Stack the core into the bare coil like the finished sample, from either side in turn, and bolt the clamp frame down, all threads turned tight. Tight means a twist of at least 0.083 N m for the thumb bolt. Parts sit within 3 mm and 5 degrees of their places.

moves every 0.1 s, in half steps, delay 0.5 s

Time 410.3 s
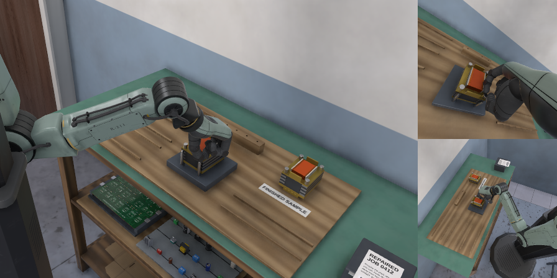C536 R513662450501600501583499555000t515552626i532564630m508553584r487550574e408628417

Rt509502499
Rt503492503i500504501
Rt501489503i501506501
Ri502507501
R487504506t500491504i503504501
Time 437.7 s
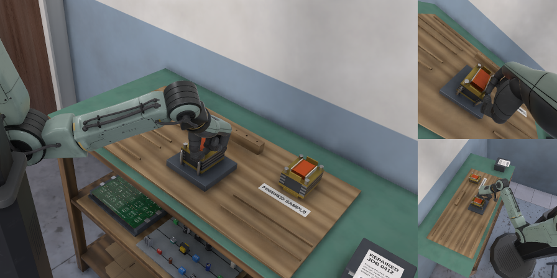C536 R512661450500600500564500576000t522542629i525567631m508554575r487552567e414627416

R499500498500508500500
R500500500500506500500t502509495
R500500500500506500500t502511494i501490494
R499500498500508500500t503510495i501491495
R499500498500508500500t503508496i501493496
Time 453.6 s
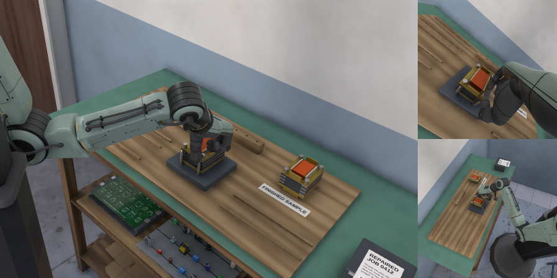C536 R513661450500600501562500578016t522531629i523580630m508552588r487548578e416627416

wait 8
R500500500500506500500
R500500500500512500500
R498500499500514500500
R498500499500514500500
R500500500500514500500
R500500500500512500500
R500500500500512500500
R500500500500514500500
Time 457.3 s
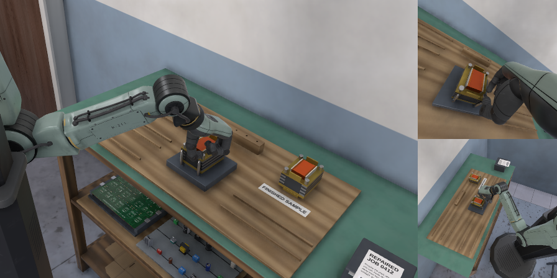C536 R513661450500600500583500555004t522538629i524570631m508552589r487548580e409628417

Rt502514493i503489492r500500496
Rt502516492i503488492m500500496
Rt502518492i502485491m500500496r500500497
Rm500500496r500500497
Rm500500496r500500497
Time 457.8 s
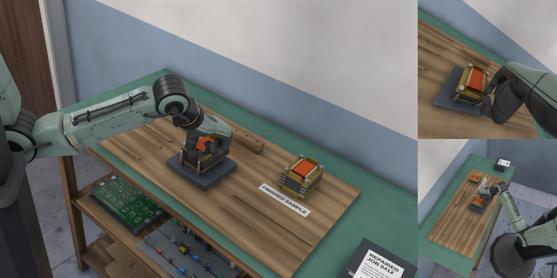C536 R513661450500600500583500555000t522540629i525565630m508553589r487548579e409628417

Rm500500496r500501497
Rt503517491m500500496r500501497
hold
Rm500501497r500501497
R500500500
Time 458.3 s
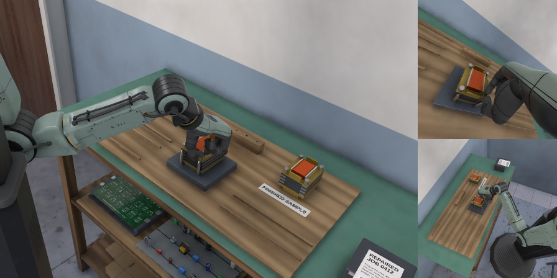C536 R513660450500600500583500555000t521541629i525565631m508553582r487548574e409628417

hold
Rr500502499
hold
hold
hold
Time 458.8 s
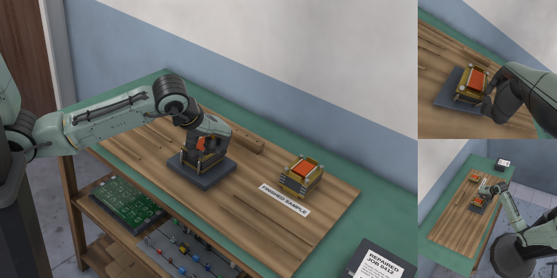C536 R513660450500600500583500555000t521541629i525565631m508553576r487550569e409628417

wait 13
R500500500500502500500
R500500500500504500500
R500500500500506500500
R500500500500508500500
R500500500500508500500
R500500500500508500500
R500500500500508500500
R500500500500508500500
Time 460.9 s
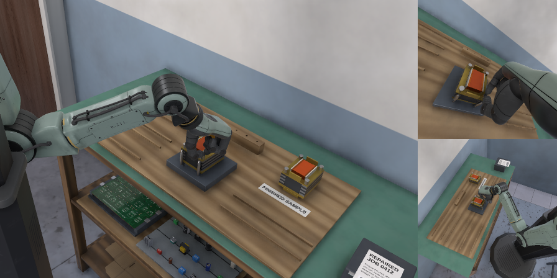C536 R513660450500600500584500554000t521541629i525565631m508554576r487552568e409628417

R500500500500508500500
R500500500500508500500
R500500500500508500500
R500500500500508500500
R500500500500506500500
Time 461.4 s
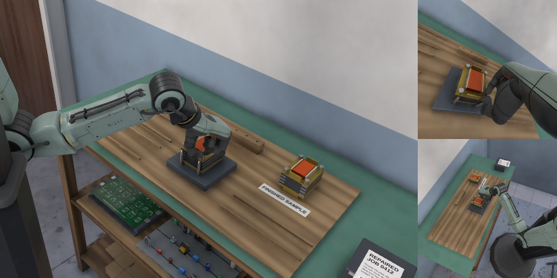C536 R513660450500600500588500547000t521541629i525565631m508554576r487552568e407629417

R500500500500506500500
R500500500500508500500
R500500500500508500500
hold
R500500500500502500500
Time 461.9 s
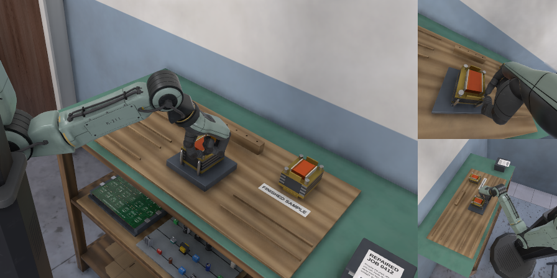C536 R513660450500600500591500540000t520541629i525565631m508554576r487552568e406629417

R500500500500504500500
hold
R500500500500502500500
R500500500500502500500
R500500500500504500500
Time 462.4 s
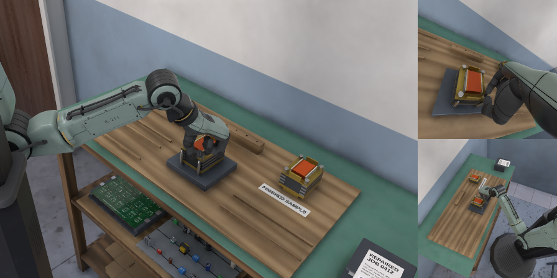C536 R513660450500600501593500536000t520541629i525565631m508554576r487552568e406629417

hold
R500500500500504500500
Rt507517491
R500500500500502500500
R500500500500502500500
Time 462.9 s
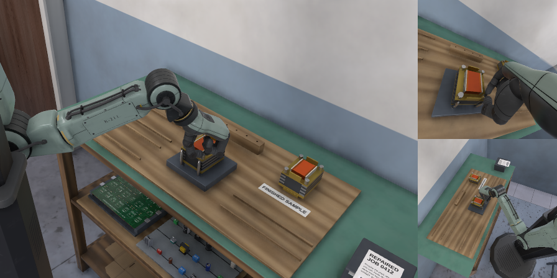C536 R512660450500600501594500533000t519541629i525565631m508554576r487552568e405629417

R500500500500504500500
R500500500500500500500
hold
hold
hold
hold
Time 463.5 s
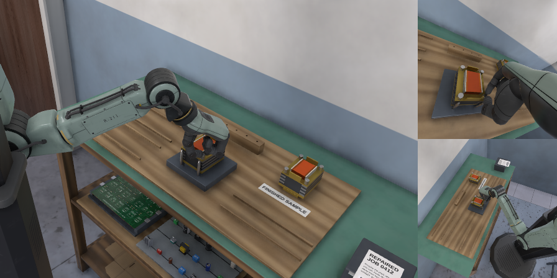C536 R512660450500600501595500531000t519541629i525565631m508554576r487552568e405629417

Rt504510495i501492495
Rt500501500i500499500
Rt500499500i500501500
hold
Rt500498500i500502500
Rt501497500i500505500m500499503r500499503
Rt502495500i499508500m500498508r500497507
Rt502493500i498510500m500499510r500497508
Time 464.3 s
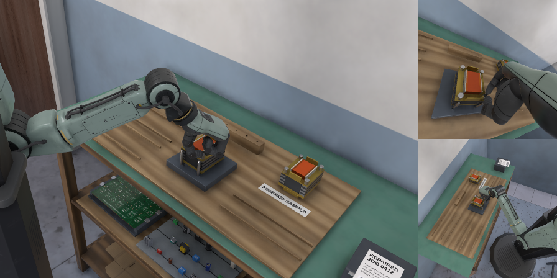C536 R512660450500600501595500531000t519541629i525565631m508554576r487552568e405629417

Rt501492500i498510500m500499508r500498507
Rt501495499m499501506r500499505
Rt501499499
Rt501501500r500500502
Rm500500501
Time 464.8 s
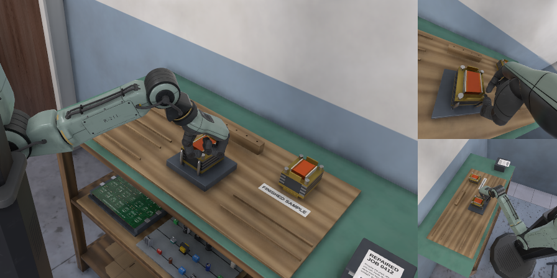C536 R512660450500600501595500531006t521536629i524572631m508552581r487550573e405629417

Rt500501500
hold
hold
hold
hold
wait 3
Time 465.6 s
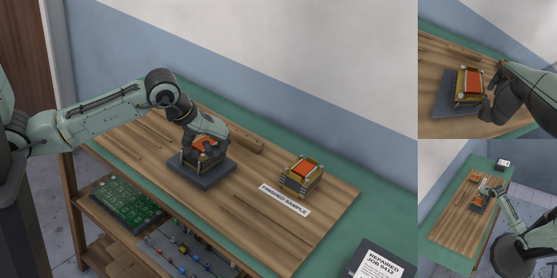C536 R512660450500600501595500531015t522532628i523580631m508552589r487548580e405629417

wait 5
R500500500500494500500
R500500500500490500500
R500500500500490500500
R500498500500488500500
R500498500500488500500
R500500500500490500500
R502500499500490500500
R502500499500488500500
R500500500500488500500
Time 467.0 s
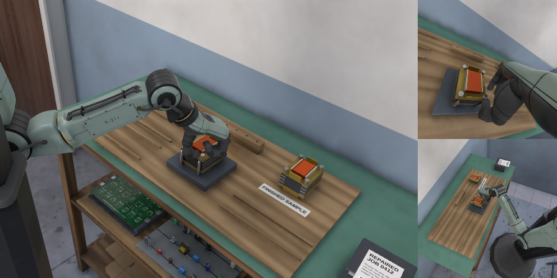C536 R512660450500600501593500538015t522532628i523580631m508552589r487548580e406629417

R501500502500490500500
R500500500500490500500
R500500500500490500500
R500500500500494500500
hold
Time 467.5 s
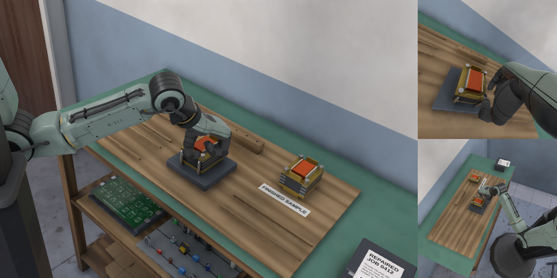C536 R513660450500600500588500548015t522532628i523580631m508552589r487548580e407629417

hold
R498504499500492500500t500501500i500497499
R498508499500484500500t500505500i501494499
R498510499500484500500
R498508499500486500500
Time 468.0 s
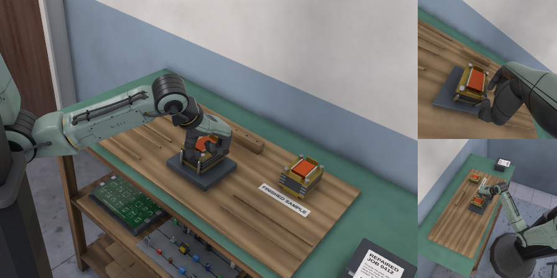C536 R513660450500600500584500555015t522532628i523580631m508552589r487548580e409628417

R498504501
Rt500501500
hold
Rt500501500
Rt500500499i500497499
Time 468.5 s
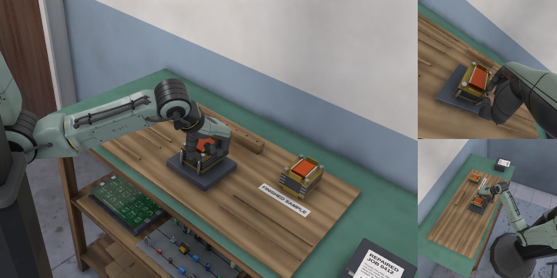C536 R512662450500600500578500563008t522536629i524575630m508552589r487548580e410628417

Rt500501500i500497500
Rt500504500i500496500
Ri500496501
Rt500504500i501496500
Rt500498500i501495500
Rt500502499i500497499
Rt501508496i501492496m500500497r500500497
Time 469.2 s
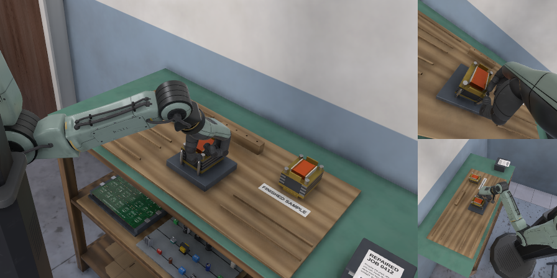C536 R512663450500600500576500564005t522538628i524573630m508552589r487548580e410628416

Rt502515493i503488492m500500496r500500496
Rt502515493i503487492
R498500499500502500500t502515493i502485492m500500496r500500497
R498500501500510500500m500500496r500500497
R496500501500520500500i499485491m500500496r500500497
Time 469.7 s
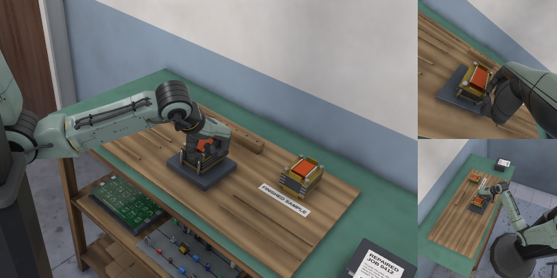C536 R512662450500600500576500564000t522541628i524568631m508552589r487548579e410628416

R494500502500526500500m500500496r500501497
R494502502500524500500t502515492m500500496r500501497
R495502504500514500500
Ri495486490m500501497r500501497
hold
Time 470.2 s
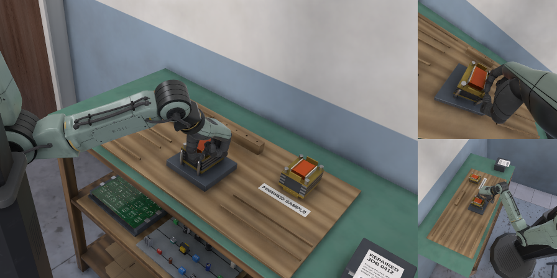C536 R513662449500600500580500559000t523543628i531567631m508552582r487548574e409628416

hold
Rt511514492r500501499
hold
Ri503485491
Rt509515492
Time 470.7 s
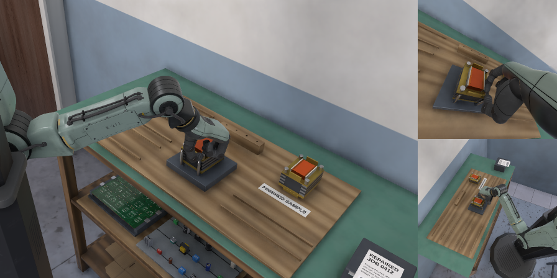C536 R512662450500600501588500547000t520544628i528568631m508553577r487550569e406629417

Rt509515492
hold
hold
hold
hold
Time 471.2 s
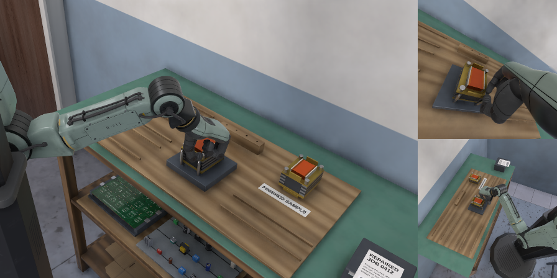C536 R512662449500600501588500547000t524543628i526568631m508553576r487551568e406629417

Rt505508496i500492496
Rt499500500i500499500
Rt500499500i500501500
Rt500499500
Rt501499500i500501500
Rt501499500
Rt501496500i500503499
Ri500503499
Rt500498500
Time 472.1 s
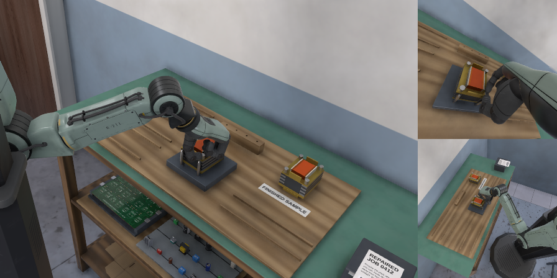C536 R512662449500600501588500547001t524541628i527569631m508553576r487551568e406629417

R500498500t499500500i499502500m500499505r500498505
Rt498501500i498502500m500498508r500497507
Rt497501500i498501500m500498509r500497508
Ri498500500m500500507r500500506
Rm500501505r500500504
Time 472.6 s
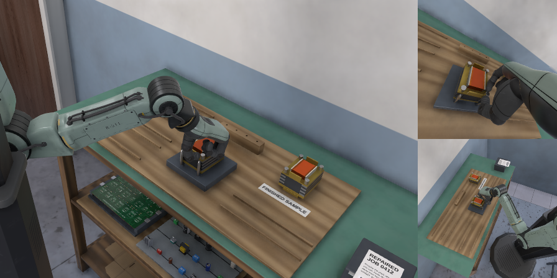C536 R512663450500600501588500547006t526538628i527572630m508553576r487551568e406629417

Rr500501503
R500500500500494500500m500501502r500500502
R499498502500482500500
R501498502500474500500m500500501
R502500501500474500500
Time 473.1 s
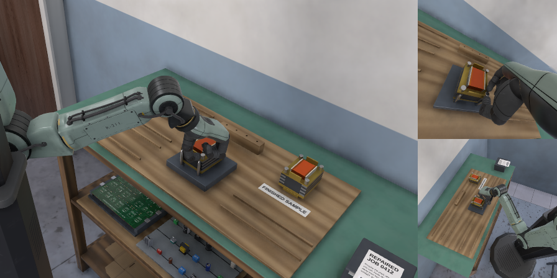C536 R512662449500600501588500547005t523538628i524574630m508552587r487548577e406629417

R500502500500480500500
hold
R500500500
hold
hold
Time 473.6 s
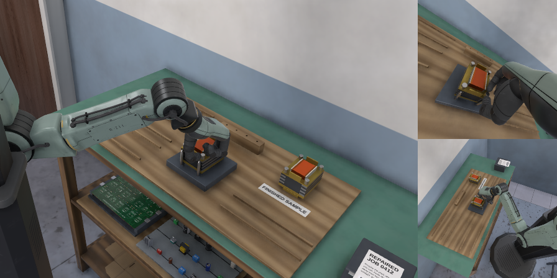C536 R512662450500600500580500559006t523539628i524574630m508552590r487548580e408629417

Rt500503500i500497500
Rt499504500i500495500
hold
Rt500499500i501495500
Ri500499500
Rt501505498i501495497m500500498r500500498
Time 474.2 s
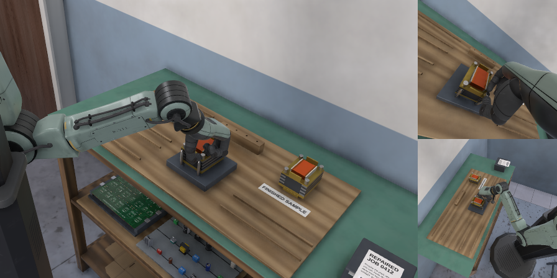C536 R512663450500600500577500564006t523539628i524574630m508552590r487548580e410628416

Rt501512495i502490494m500499496r500500496
Rt502515492i503486491
R498498501500504500500t502514493i503487492m500500496r500500496
R498498501500514500500t502514493i503485492m500500496r500500497
R498498501500514500500m500500496r500500497
R498498501500508500500m500500496r500501497
